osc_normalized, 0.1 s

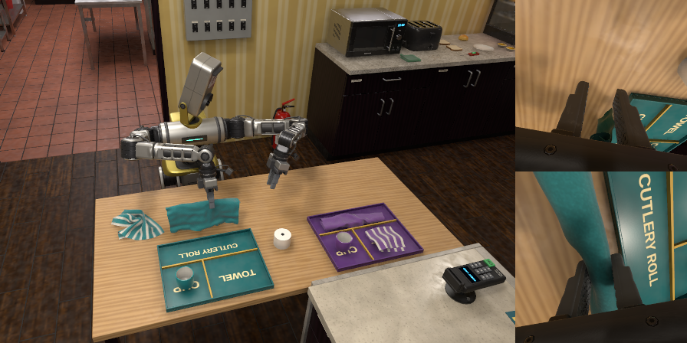R 492 -3 127, 30 0 -95, 95 0 30, 23. L 439 268 137, 15 -31 -94, 99 5 14, 28. Base. Camera 1707 -229 1178, -77 26 -58, 29 95 4

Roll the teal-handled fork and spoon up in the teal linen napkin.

[0.065, -0.016, 0.004, -0.003, -0.041, 0.001, 0.61, -0.013, 0.023, 0.013, 0.000, -0.014, 0.018, 0.49, 0.000, 0.000, 0.000]
